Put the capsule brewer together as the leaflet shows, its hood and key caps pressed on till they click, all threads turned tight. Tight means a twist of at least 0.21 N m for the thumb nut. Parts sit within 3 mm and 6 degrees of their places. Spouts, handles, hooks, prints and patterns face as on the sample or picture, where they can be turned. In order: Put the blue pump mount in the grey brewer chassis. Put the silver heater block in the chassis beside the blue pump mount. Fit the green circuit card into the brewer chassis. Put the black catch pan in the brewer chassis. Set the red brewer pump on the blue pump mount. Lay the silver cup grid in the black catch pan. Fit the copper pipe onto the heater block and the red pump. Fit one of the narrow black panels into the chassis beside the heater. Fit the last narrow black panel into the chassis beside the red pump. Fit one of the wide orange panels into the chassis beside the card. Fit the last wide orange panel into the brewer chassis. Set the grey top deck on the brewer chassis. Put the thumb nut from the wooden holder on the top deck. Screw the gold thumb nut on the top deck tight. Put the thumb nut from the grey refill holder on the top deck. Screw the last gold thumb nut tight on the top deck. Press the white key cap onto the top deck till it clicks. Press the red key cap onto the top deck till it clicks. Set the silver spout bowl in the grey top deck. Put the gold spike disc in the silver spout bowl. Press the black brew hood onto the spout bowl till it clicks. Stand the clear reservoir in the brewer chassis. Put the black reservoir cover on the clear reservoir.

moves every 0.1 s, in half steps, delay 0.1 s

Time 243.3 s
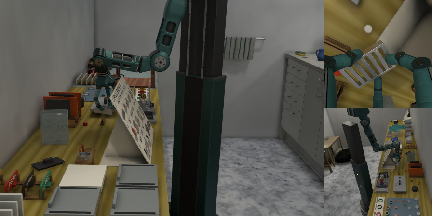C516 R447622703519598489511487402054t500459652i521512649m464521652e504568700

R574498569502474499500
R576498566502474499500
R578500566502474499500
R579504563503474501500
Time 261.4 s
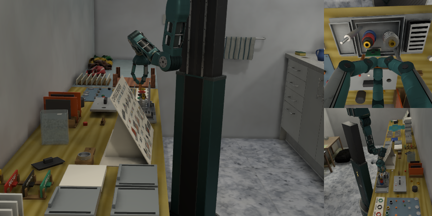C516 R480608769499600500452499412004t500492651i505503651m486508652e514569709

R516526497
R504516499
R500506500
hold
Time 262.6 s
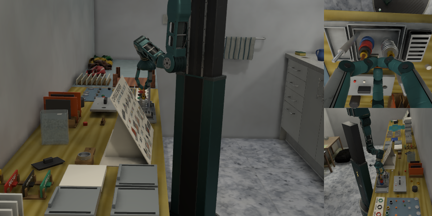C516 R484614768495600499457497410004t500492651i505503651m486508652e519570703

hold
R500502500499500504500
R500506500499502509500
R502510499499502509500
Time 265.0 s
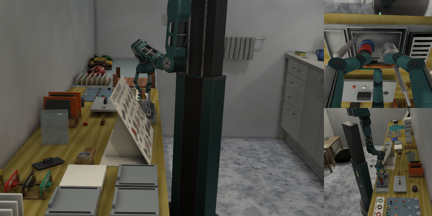C516 R484618768500600499455500410029t500477652i520511652m481511652e519570704

Rt500501500
hold
hold
R496486499t500501500i498499500m501500500
R491474499t500506498i492495497m507496497
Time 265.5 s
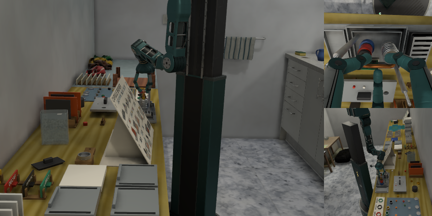C516 R484618768500600499455500410029t500478652i520511652m480511652e519570704

R494480500t500505500i496498500m503498500
Ri497498501m502499501
Rt500502501i498499501m501500502
Rt500504501i496498501m503498501
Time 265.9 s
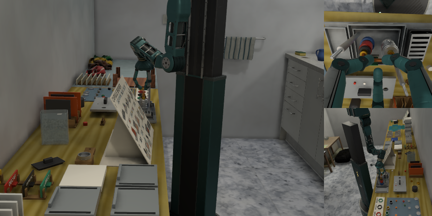C516 R482614768500600499455500410019t500483652i515509652m484509652e518570705

Rt500504500i495497500m504498500
Rt500505500i495497500m505497500
Rt500505500i495497500m505497500
Rt500505500i495497500m505497500
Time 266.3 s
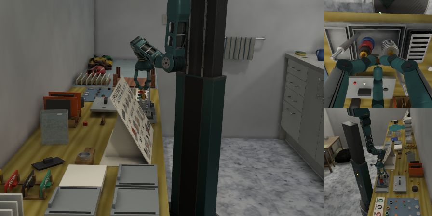C516 R483614768500600499455500410010t500487652i510506653m487507653e518570705

Rt500505500i495497500m505497500
Rt500505500m505497500
Rm505497500
Rt500505498i492496496m506497497
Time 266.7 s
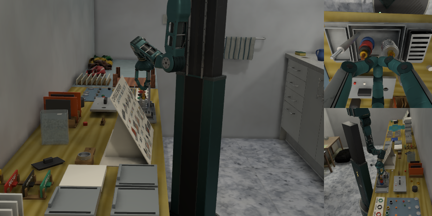C516 R482614768500600499455500410000t500492653i507504654m492505653e518570705

Rt500506497i493496496m506497496
Rt500505497
Rt500506497i493496496m506496497
hold
R500506500i493496496
R500512500t500505497
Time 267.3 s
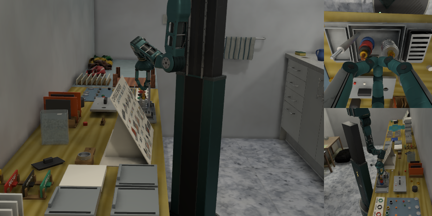C516 R482615768500600499455500410000t500493653i506504654m493504654e518570705

R500516500
R499518498
R499518498500500500500m507496496
Rt500509496i487493493m512493493
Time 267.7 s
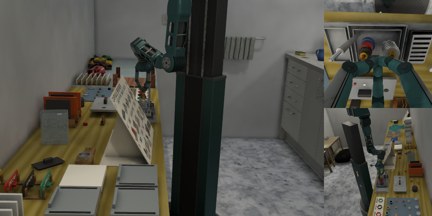C516 R483616769500600500456500410000t500493653i507504654m492505654e518570705

Rt500510495i486492492m513493493
Rt500508497i488493494m510494495
R499510498
R499500498
R499490498
R500490500t500502497i495497495m505497496
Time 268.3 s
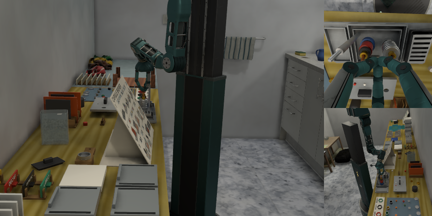C516 R482616769500600500455500410000t500493654i506504655m492505653e518570704

Rt500492498i505503497m496503498
R501498497t500486499i512507498m489507499
Rt500487500i512507499m488507500
Ri509505501
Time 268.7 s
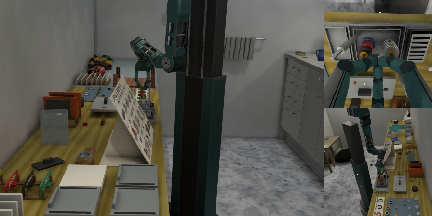C516 R482615768500600500456500410009t500486652i510506652m489506651e518570705

Rm496502501
Rt500499500
hold
R500500500
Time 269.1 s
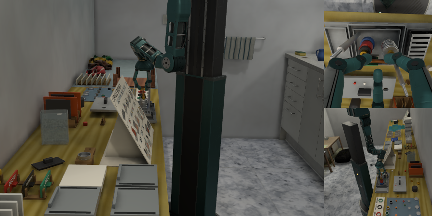C516 R482615768500600500456500410027t500478652i519511653m481511653e518570705

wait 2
R500496500t500501500m501500500
R500494500t500502500i497499500m503498500
Rt500504500i496497500m505497500
Rt500504500
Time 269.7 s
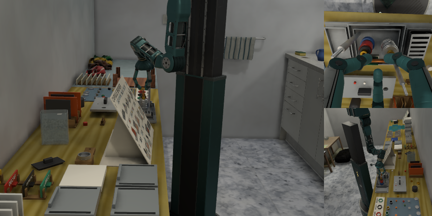C516 R482614768500600500456500410026t500479652i518511653m481511653e518570705

Rt500504500i495497500m505497500
Rt500504500i495497500m505497500
Rt500504500i495497500m505497500
Rt500504501i495497500m505497500
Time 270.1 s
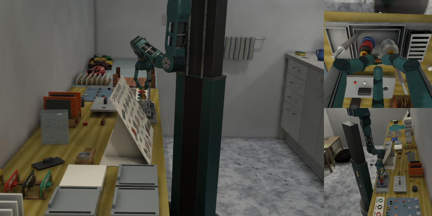C516 R482614768500600500456500410014t500484652i513507653m487507653e518570705

Rt500504500i495497499m505497499
Rt500505500i495497500m505497500
Rt500506500i495497500m505497500
Rt500505500
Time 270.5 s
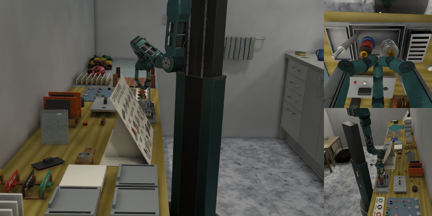C516 R482614768500600500456500410002t500489652i507504653m493504653e518570705

Rt500502499i497498498m503498498
Rt500505497i492496495m508495495
Ri492496496
Rt500505498m507496496
Rt500505498
R500506500
R500514500
R500516500i493496496
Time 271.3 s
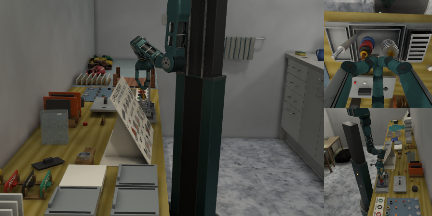C516 R482614768500600500456500410000t500492653i506504654m493504654e518570705

R500516500
R500522500m508495496
R499526498
R499524498t500508496i488493493m513492493
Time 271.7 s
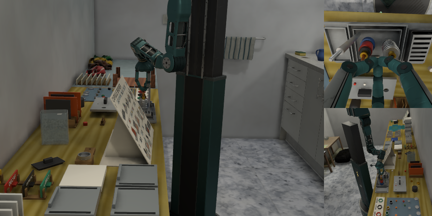C516 R482616769500600500456500410000t500492653i507504654m492505654e518570705

Rt500507497i489494494m512493495
hold
hold
R501504497
R501490497
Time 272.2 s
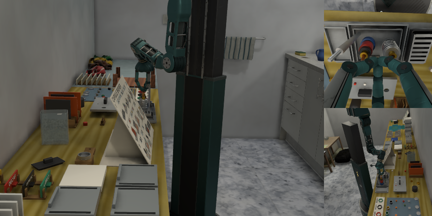C516 R482616769499600501456500410000t500492653i507504654m492504653e518570704

R499488498t500502497i495497495m506496496
Rt500492499i505503497m496502497
Rt500486500i512507499m488507499
Rt500487501i512507500m488507500
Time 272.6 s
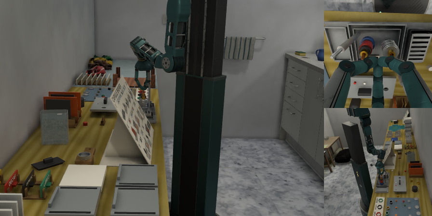C516 R482615768500600500456500410004t500489652i508505652m492505652e518570705

hold
R501500502
hold
hold
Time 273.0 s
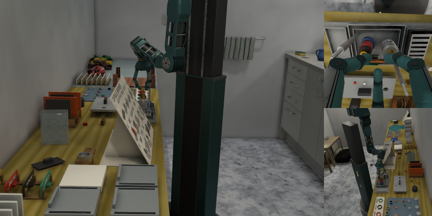C516 R482614768500600500456500410027t500478653i519511652m481511653e518570705

hold
R500494500t500495500i504502500m496503500
R500490500t500490500i509505500m491505500
R500486500t500485500i513508500m487508500
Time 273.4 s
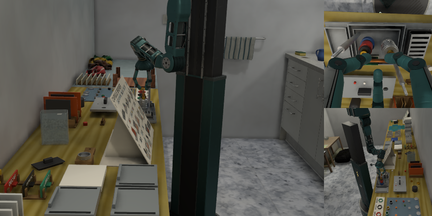C516 R482614768500600500456500410032t500475653i521512652m479512653e518570705

R500486500t500483500i516509500m485509500
Rt500482500i516509500m484509500
Rt500487500i513507500m487507500
R500500500
